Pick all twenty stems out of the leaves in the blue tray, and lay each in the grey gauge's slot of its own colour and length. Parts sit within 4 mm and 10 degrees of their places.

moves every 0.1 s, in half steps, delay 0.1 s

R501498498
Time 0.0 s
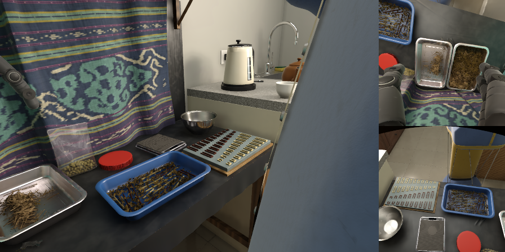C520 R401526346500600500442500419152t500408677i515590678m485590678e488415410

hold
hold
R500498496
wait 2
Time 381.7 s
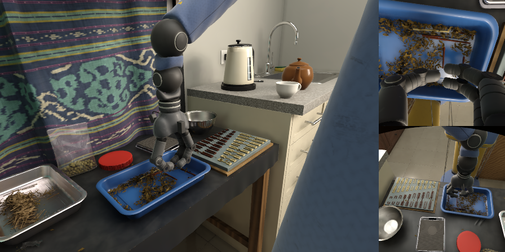C520 R486586393499600500568500573004t500486659i515513660m485513660e562434437

hold
hold
hold
hold
hold
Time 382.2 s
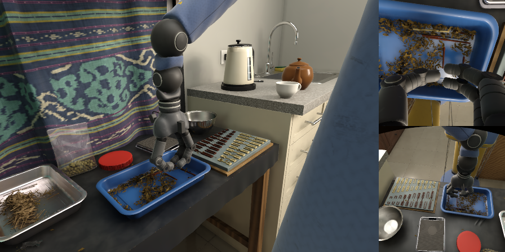C520 R486586393499600500568500573004t500486659i515513660m485513660e562434437

hold
hold
hold
hold
hold
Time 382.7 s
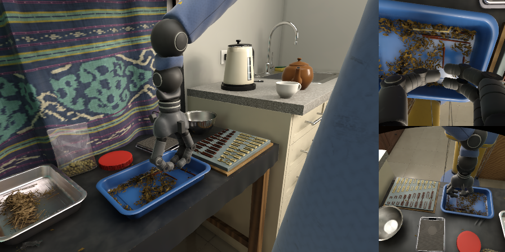C520 R486586393499600500568500573004t500486659i515513660m485513660e562434437

hold
hold
hold
hold
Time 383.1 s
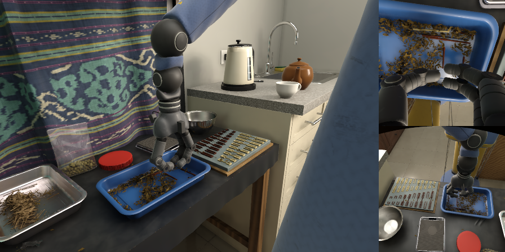C520 R486586393499600500568500573004t500486659i515513660m485513660e562434437

hold
hold
hold
hold
hold
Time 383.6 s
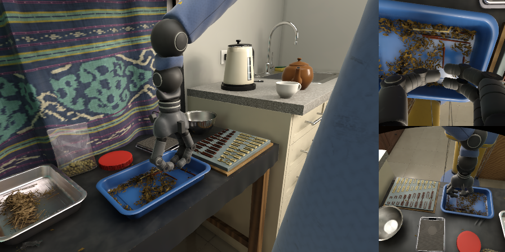C520 R486586393499600500568500573004t500486659i515513660m485513660e562434437

hold
hold
hold
hold
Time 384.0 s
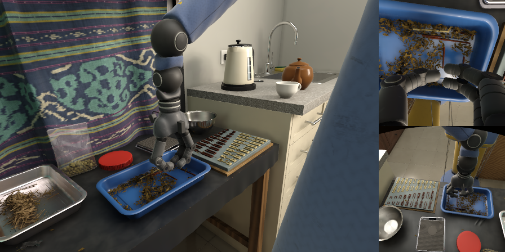C520 R486586393499600500568500573004t500486659i515513660m485513660e562434437

hold
hold
hold
R491508508
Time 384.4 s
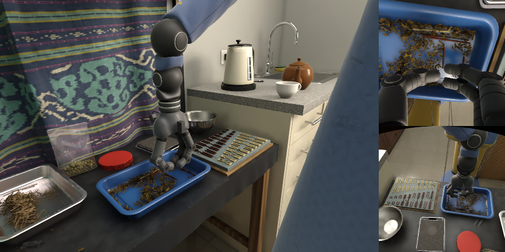C520 R486586393499600500568500573004t500486659i515513660m485513660e562434437

R482520516
R480538520501498498500
R484548518
R490538510502498501500
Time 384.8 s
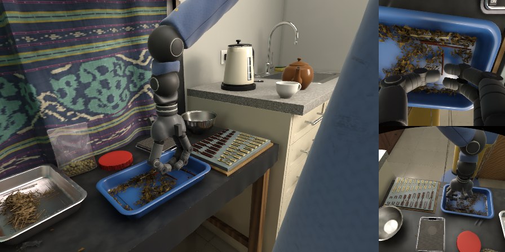C520 R483591396500600500568500574004t500486659i515513660m485513660e559438437

R496524502
R500510497
hold
R500500497
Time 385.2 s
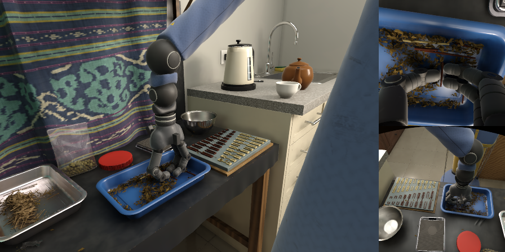C520 R482597398499600500567500574004t500486659i515513660m485513660e557443438

Rt500504500i500496500m500496500
Rt500505500i500495500m500495500
Ri500495500m500495500
Rt500504500i500495500m500495500
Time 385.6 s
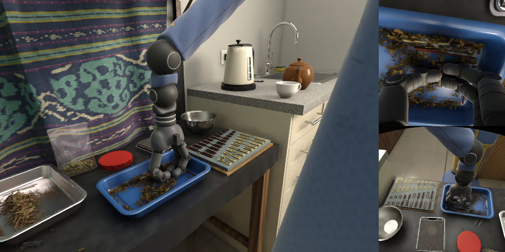C520 R482597398499600501567500574001t500488659i515511660m485511660e557443438

Rt500500499i500499499m500499499
Rt500503498i500497498m500497498
Rt500505497i500496497m500496497
Ri500495498
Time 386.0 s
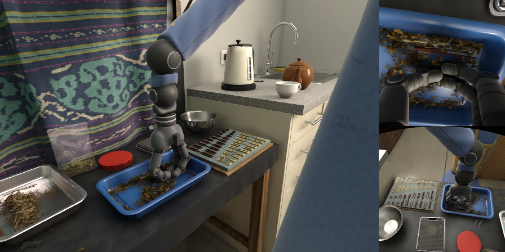C520 R482597398499600501567500574000t500490659i515509660m485509660e557443438

hold
hold
hold
hold
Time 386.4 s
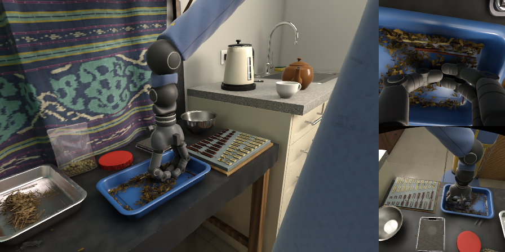C520 R482597398499600501567500574000t500490659i515509661m485509660e557443438

R500484497t500504498i500496498m500496498
R502464501
R509442512t500503498i500497498e529456495
R521430529502500501500m500497498
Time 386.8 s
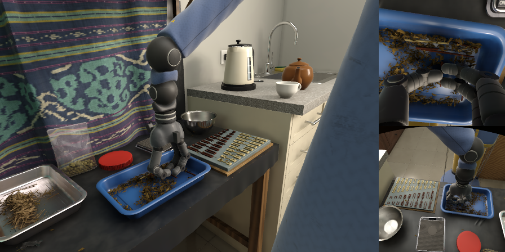C520 R482594398499600501567500574000t500490659i515508661m485509660e558441438

R542444556503502502500
R561468584505502504500m500497499
R570482598505502504500e602486532
R572484600505502504500e605486529
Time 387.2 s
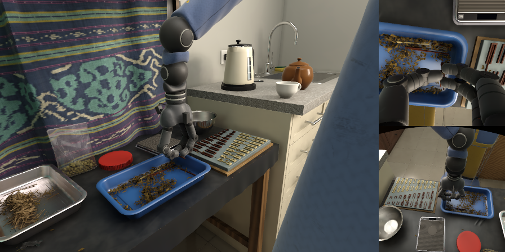C520 R490583410497600503568500574000t500490659i515508661m485509660e573432440

R570486598506502505500e603494525
R570490598506502505500e602498522
R570496598506502505500e600504518
R570500598506502505500e597508515
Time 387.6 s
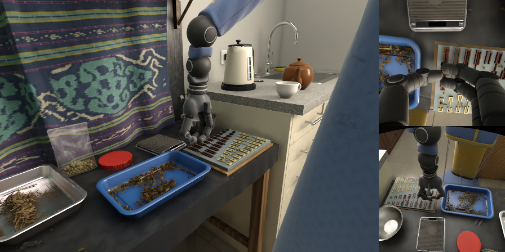C520 R505581431493600506569500573000t500490659i515508661m485508661e596430446

R570506598506502505500e594516516
R570510598506502505500e592524516
R565512589506502505500e604558526
R557510580506502505500e612590532
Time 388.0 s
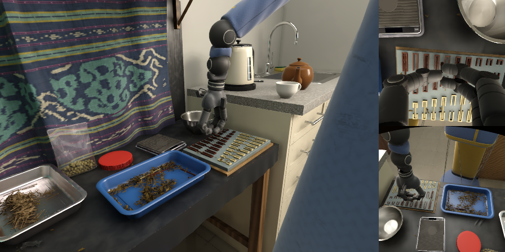C520 R520582453489599510570500572000t500490659i515508661m485508661e617432449

R544508560e591588526
R529504538504502501500e559566516
R510498516e527536508
R502496501e509516505
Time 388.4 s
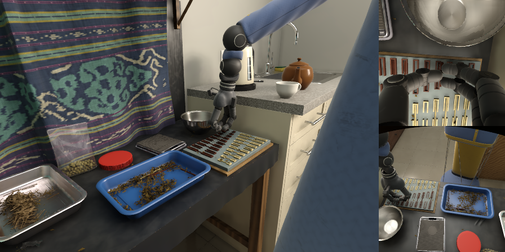C520 R530585467487598512570500571000t500490659i515508661m485508661e636447454

hold
hold
hold
R506502502e510518503
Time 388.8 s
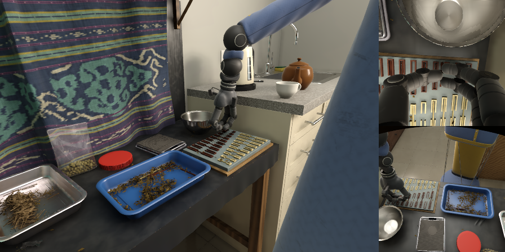C520 R531585467487598513571500571000t500490659i515508661m485508661e637449454

R512508504498500499500e521532506
R516518505e525546510
R513524503
R510520497500500500500
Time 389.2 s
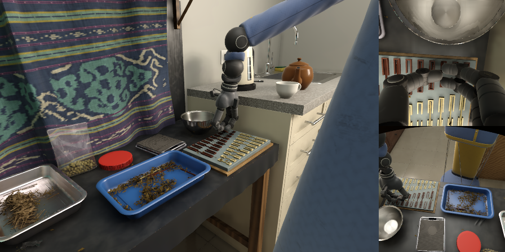C520 R533587468488598512571500571000t500490659i515508661m485508661e640454455

R504508495
R502500494e509516502
R502498494e513522503
Re510520503
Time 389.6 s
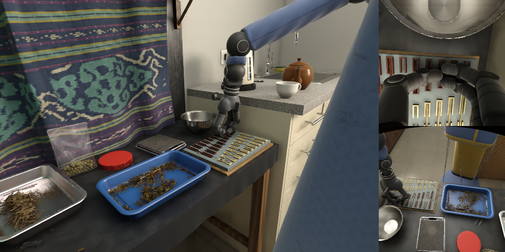C520 R534590468488598512571500571000t500490659i515508661m485508661e642457456

hold
hold
hold
hold
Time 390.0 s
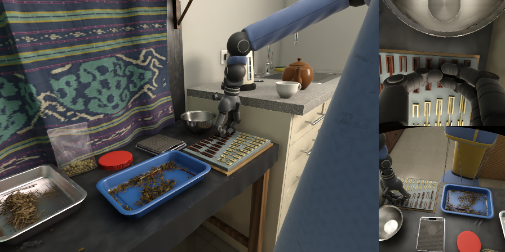C520 R534590468488598512571500571000t500490659i515508661m485508661e643459456

hold
hold
Rm500498499
Rt500502499i500498499
Rt500500499i500501499m500501499
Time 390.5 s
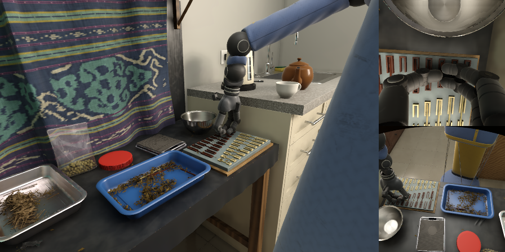C520 R534590468488598512571500571000t500490659i515508661m485508661e643459456

Rt500497499i500503499m500503499
Ri500504500m500504500
Rt500497500
Ri500502500m500502500
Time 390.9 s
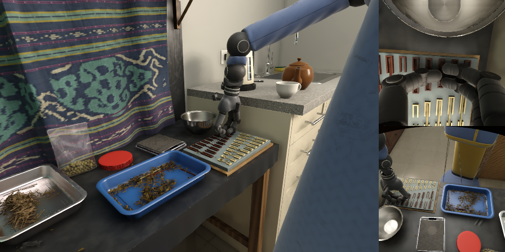C520 R534590468488598512571500571001t500488658i515511660m485511660e643459456

hold
hold
hold
hold
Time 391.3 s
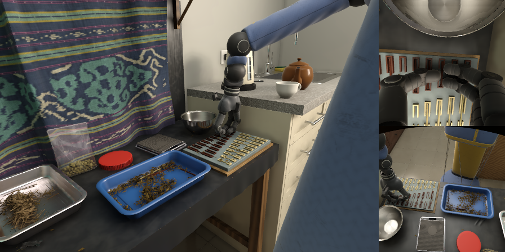C520 R534590468487598512571500571004t500486658i515512660m485512660e643459456

hold
hold
hold
hold
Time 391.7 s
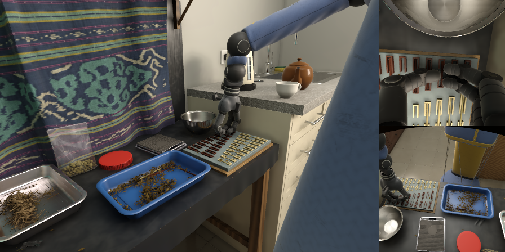C520 R534590468487598512571500571004t500486658i515512660m485512660e643459456

hold
hold
hold
hold
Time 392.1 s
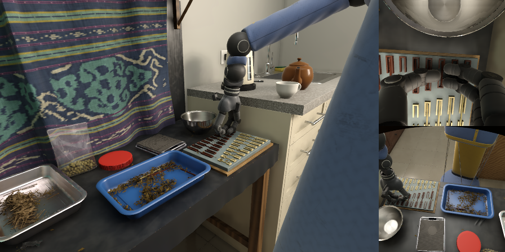C520 R534590468487598512571500571004t500486658i515512660m485512660e643459456

R498482493500502500500
R491468485498508499500
R471464457495526496500
R451472426492544494500
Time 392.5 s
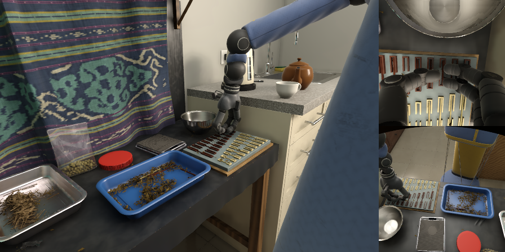C520 R534587467488599512572500569004t500486658i515513660m485512660e643457456

R435480405489558491500e399488509
R429482396486564492500e388492506
R429484393485566493500e395502504
R429490393484566495500e411512504
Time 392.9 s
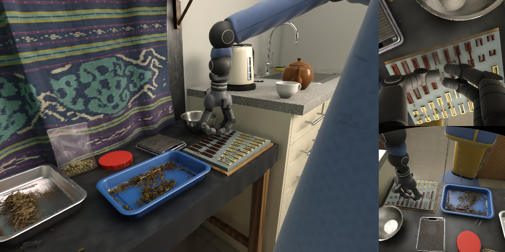C520 R524583452495600509591501542004t500486658i515513660m485513660e623454457

R429496393483566499500e422524502
R430500392484566500500
R430506392483568502500
R430510394483566505500
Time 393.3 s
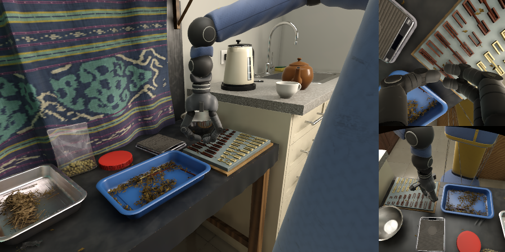C520 R507582426499600497599501489004t500486658i515513660m485513660e605458457

R435512401485562506500
R444512410487556507500e463544502
R458508434492542507500e476532501
R473504456495526506500e489526501
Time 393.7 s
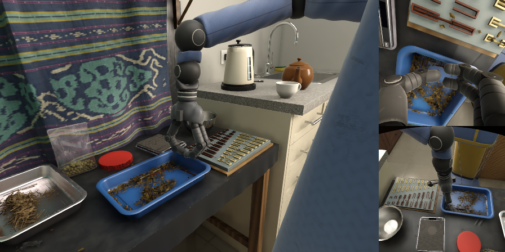C520 R495584408494599489587500451004t500486658i515513660m485513660e594467457

R487502477496514505500
hold
hold
hold
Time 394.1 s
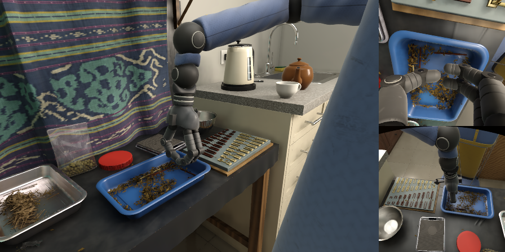C520 R490585400488599487577501436004t500486658i515513660m485513660e592470458

hold
hold
hold
hold
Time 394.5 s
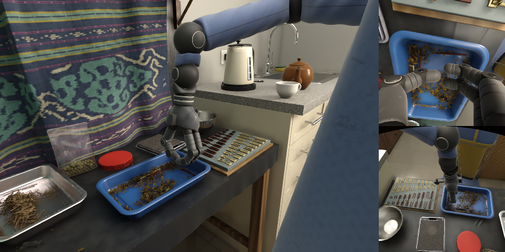C520 R490585400488598487577501436004t500486658i515513660m485513660e592470458

hold
R499508504
R500520510501500498500
R501534511
R501542508
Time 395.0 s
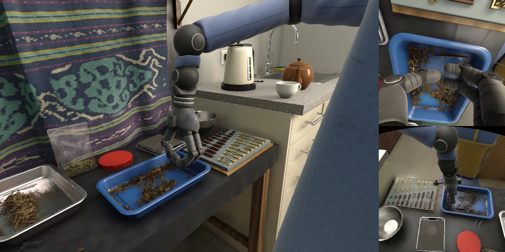C520 R490588401488599487577501436004t500486658i515513660m485513660e592472458

R502536504
R500520500
R500510497
R500508497
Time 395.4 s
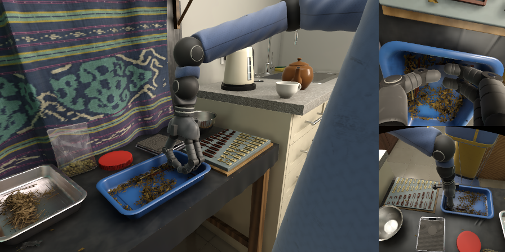C520 R490595403489599487577501436004t500486658i515513660m485513660e592477458

hold
R497500498
R492500494
R487500490i500501501
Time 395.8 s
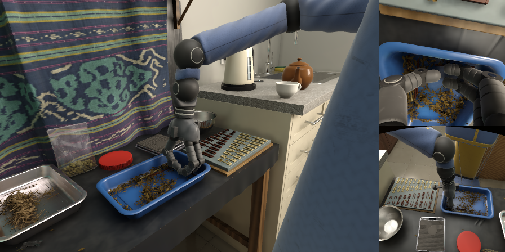C520 R490596403489599488577501436004t500486658i515512659m485513660e591477458

R478498486
R471498482i500501502
R468500480e469500494
R468500480i500501502
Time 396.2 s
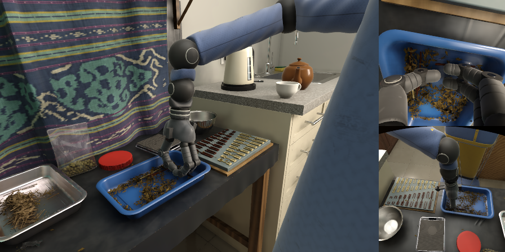C520 R486596400489599488577501436004t500486658i515512659m485513660e587478458

R465498480
R468500482i500502502
R475500483i500502502
R483500489
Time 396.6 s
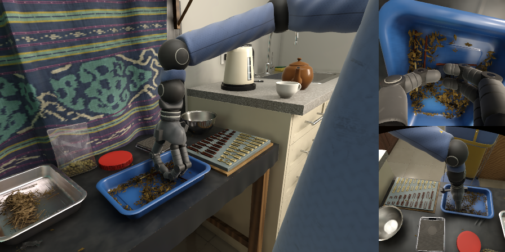C520 R480596397489599488577501436004t500486658i515512660m485513660e579478455

R496500499
R507500508i500503502
R510500510i500503502
R508498506i500503502
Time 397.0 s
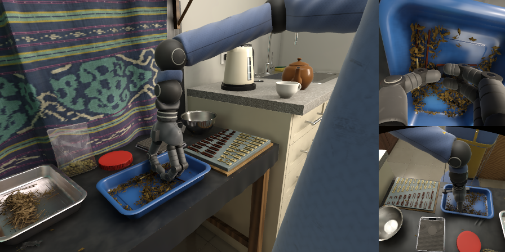C520 R478596397489599488577501436004t500486658i515512660m485513660e578478455

R503486502i500503502
R503472500500496500500i500502502
R507466495501474498500i500499500
R511470489505448497500i500498499e483454489
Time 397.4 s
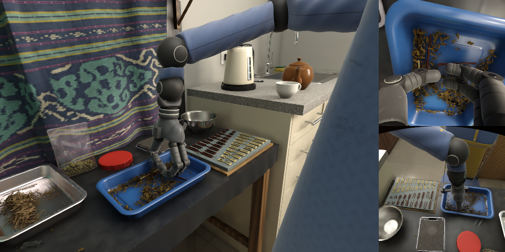C520 R479593398489599487578501437005t500486658i515514662m485513660e580476456

R516478487508428496500
R518486484509416495500i500499499
R521490483511412496500
R521490483511412499500e466454478
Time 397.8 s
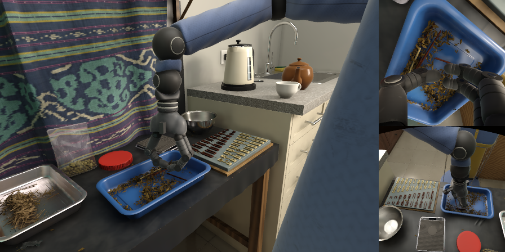C520 R482589396495599488596501472004t500486658i515513661m485513660e575466452

R521488483510412500500e476450481
R521490483509412502500
R519492482508418503500
R517492488508430503500
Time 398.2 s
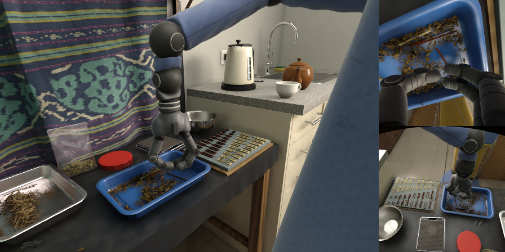C520 R487587393501600496590500544004t500486658i515513660m485513660e569456448

R513494490504448501500
R508494493502466501500
R504496495502484501500
hold
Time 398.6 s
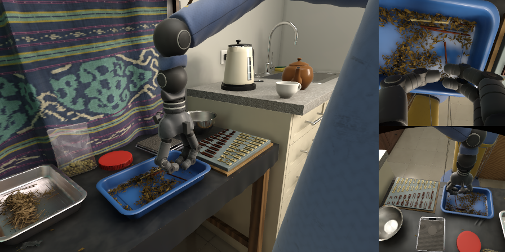C520 R490586391500600500568500574004t500486658i515513660m485513660e568452447

R500498497500500500500
hold
hold
hold
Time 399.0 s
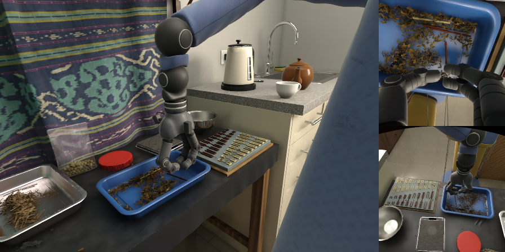C520 R490586391500600501564500577004t500486658i515513660m485513660e569452447

hold
hold
hold
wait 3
R492500507500496500500
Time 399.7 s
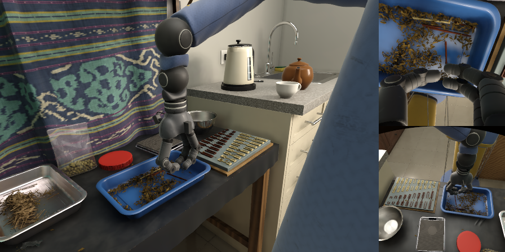C520 R490586391500600501564500577004t500486658i515513660m485513660e569452447

R485502516500492500500e497498498
R475512529500486500500
R470524535501484498500
R477538525501488498500
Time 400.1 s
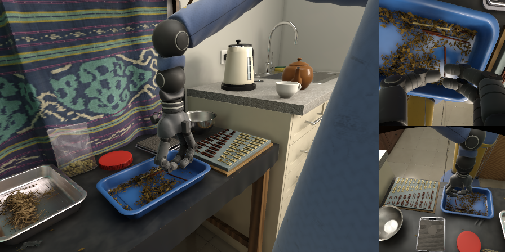C520 R488587393500600500561500579004t500486658i515513660m485513660e568452446

R491544508
R500536500
R501522498
R500508497
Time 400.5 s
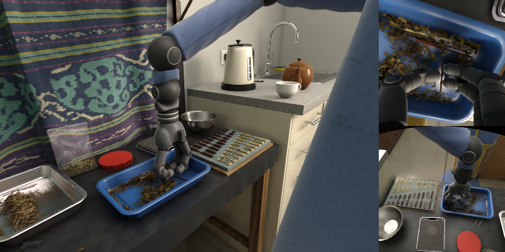C520 R485596398501600500555499583004t500486658i515513660m485513660e565458447

R498504496
hold
hold
Rt500504500i500496500m500496500
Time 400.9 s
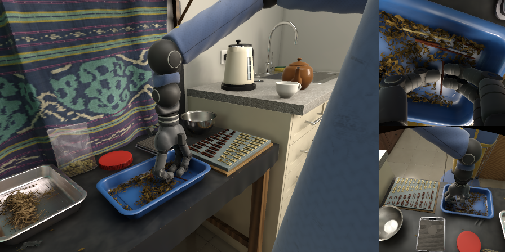C520 R484597398500600501556499583004t500486658i515512660m485512660e564459447

Ri500495500m500495500
Rt500504500i500495500
Rt500504500i500495500m500495500
Rt500499500i500499500m500499500
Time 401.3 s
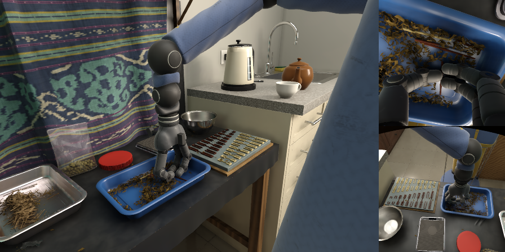C520 R484597398500600501556499583000t500489658i515509660m485509660e564459447

Rt500502499i500498499m500498499
Rt500504497i500496497m500496497
R500500497i500496498m500496498
hold
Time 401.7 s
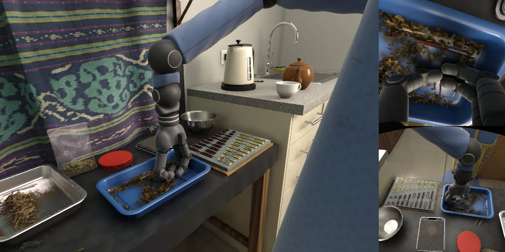C520 R484597398500600501556499583000t500489659i515508660m485508660e564459447

hold
hold
hold
R500482497t500504498m500497498
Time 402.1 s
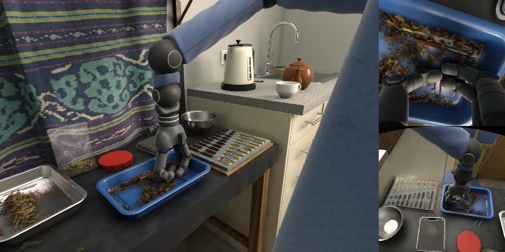C520 R484597398500600501556499583000t500489659i515508660m485508660e564459447

R502462501i500497498
R510440516502502501500i500497499m500497499
R524430537500504503500t500503499
R544444567500508503500m500498499e585464518
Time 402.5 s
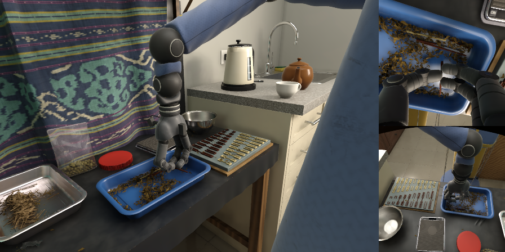C520 R486589401499600501556499583000t500489659i515508660m485508660e568454447

R559464597500510503500i500498499e604474523
R566480610502512501500
R568488612502512501500
R566498610503512502500
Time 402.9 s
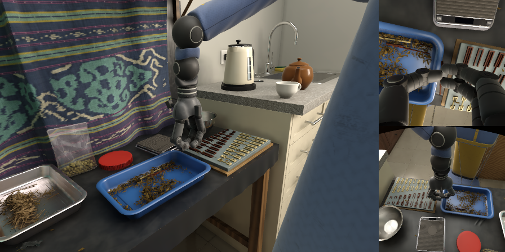C520 R498582421497600502562500578000t500489659i515508661m485508661e589448452

R566506608503512502500
R562510599503512502500e587514512
R556514590503510502500e575512508
R541510568503506502500
